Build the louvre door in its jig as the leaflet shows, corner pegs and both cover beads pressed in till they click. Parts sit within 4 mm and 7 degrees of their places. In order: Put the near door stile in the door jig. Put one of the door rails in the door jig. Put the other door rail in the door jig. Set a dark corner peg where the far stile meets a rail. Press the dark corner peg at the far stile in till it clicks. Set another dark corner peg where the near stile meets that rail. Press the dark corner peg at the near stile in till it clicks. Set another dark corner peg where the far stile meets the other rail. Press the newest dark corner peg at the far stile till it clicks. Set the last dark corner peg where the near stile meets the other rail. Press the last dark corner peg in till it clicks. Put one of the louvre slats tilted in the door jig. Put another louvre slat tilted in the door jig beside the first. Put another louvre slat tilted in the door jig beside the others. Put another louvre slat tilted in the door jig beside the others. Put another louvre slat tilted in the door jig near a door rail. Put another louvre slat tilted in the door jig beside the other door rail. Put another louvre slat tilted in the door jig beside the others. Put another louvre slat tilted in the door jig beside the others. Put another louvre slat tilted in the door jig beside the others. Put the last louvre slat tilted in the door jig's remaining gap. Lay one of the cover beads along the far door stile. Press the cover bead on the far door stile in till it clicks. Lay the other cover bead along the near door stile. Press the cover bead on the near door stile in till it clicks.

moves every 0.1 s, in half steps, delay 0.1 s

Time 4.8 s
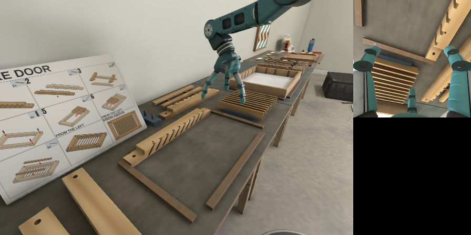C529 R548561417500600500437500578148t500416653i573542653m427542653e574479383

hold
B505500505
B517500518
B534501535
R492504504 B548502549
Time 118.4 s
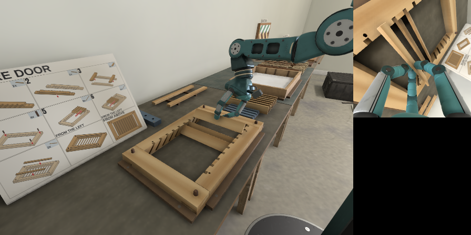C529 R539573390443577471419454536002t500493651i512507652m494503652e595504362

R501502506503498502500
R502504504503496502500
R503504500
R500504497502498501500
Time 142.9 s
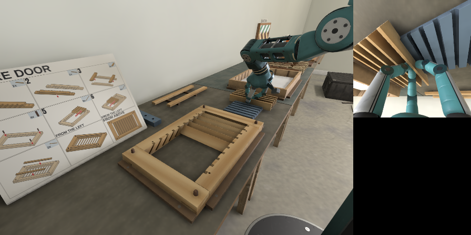C529 R586577441496593537401492512006t500492653i515509653m493504653e599503365

Rt500505496i491495495m509495494
Rt500510493i484491491m516491489
Rt500514491i480489488m520488485
R500498500m519489486
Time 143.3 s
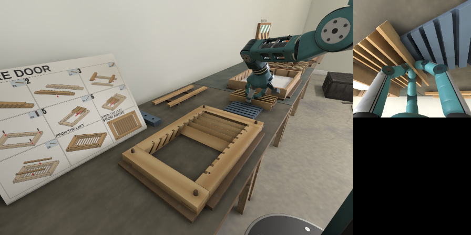C529 R586577441496593537401491512002t500493651i513507652m494503652e599503365

R497486500
R492474497
R479462488498500503500
R466458475492500507500
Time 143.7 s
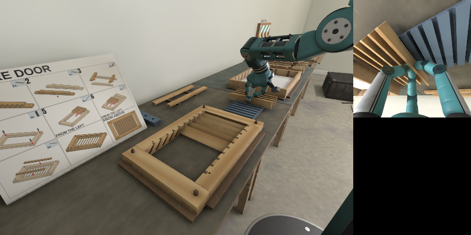C529 R585574440496593536401491512002t500493651i512507651m494503652e599504364

R444466455488498511500
R426478436486498517500
R419484425483498522500
R416484426480498522500
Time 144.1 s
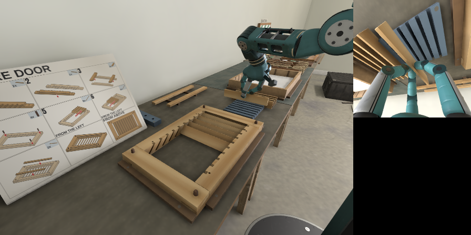C529 R572567430487595529402483512002t500493651i512507651m494503652e598505359

R416488423481496521500
R416490423481496521500
R417494421481498523500
R417498421481498523500
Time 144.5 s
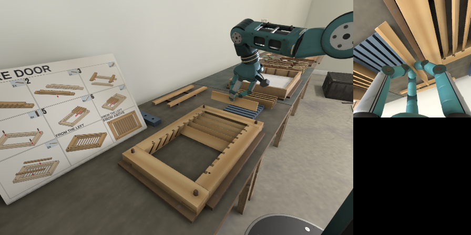C529 R554565414473595516405471513002t500493651i512507651m494503652e596506356

R418502420481498521500
R421504416479498519500
R423504413481500518500
R427504411479500517500
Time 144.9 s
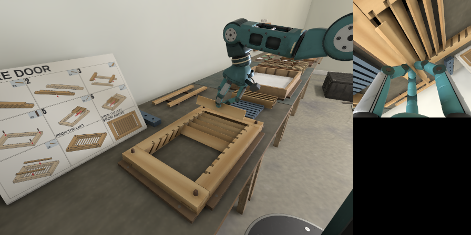C529 R537565397459591504410459517002t500493651i512507651m494503652e594506353

R429500410479500514500
R430498408477500513500
R434500406476500511500
R434504406477500510500
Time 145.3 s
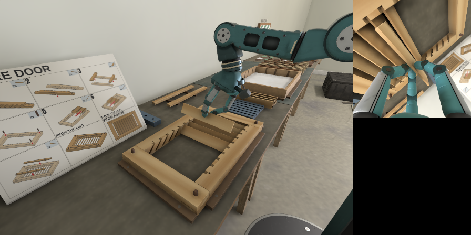C529 R523565378451587491414454523002t500493651i512507651m494503652e590505350

R435508405477502510500
R437514406478502508500
R443524414481502508500
R450530425484500508500
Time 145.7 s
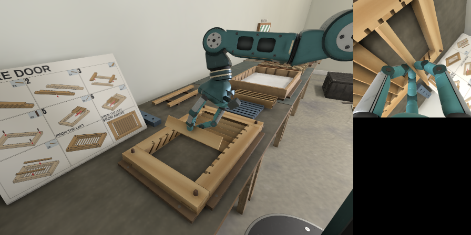C529 R509567358446582479417454531002t500493651i512507651m494503652e584504348

R467528445488500506500
R478518467492500504500
R491510485
hold
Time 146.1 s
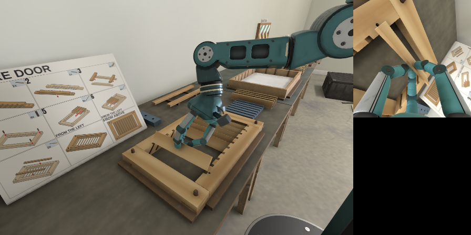C529 R503572348444578473419453535002t500493651i512507651m494503652e581503347

hold
hold
hold
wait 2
R501504506504504495500
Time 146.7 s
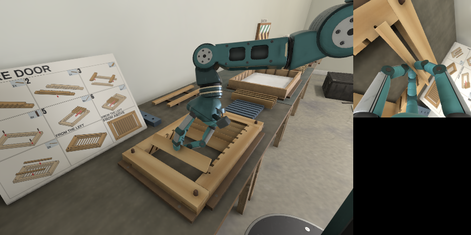C529 R503572347444578473419453535002t500493651i512507651m494503652e581503347

R504508511510506490500
R503506510
R501504506504500498500
R499504504503496502500
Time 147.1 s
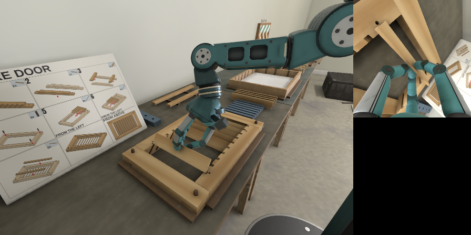C529 R503573349446581478418455535002t500493651i512507651m494503652e580502347

R502504504503496502500
R502504501
R501504498
R498506496499500502500
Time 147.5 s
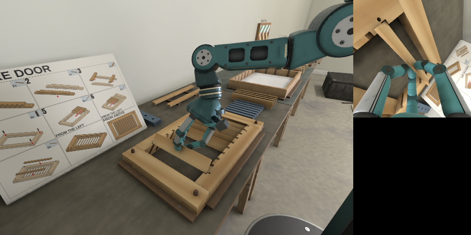C529 R503574349446581478418454533002t500493651i512507651m494503652e580502347

R497510495498500503500
R495514493491500508500
R493518492486500512500
R492520491488500511500
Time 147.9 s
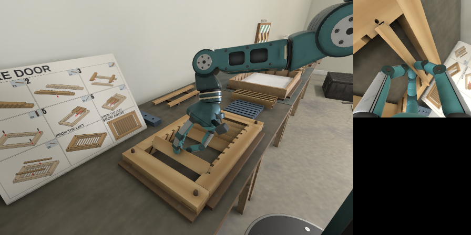C529 R502577348442577473420452535002t500493651i512507651m494503652e580502348

R490518490
R490518487498500503500
R490516487
R493510492
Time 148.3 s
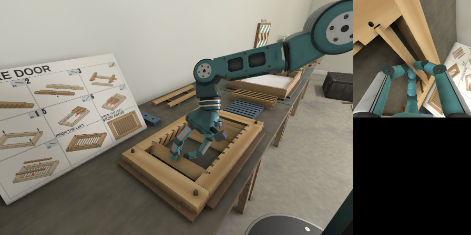C529 R500580346439574471422450537002t500493651i512507651m494503652e578501348

hold
R500500500
hold
hold
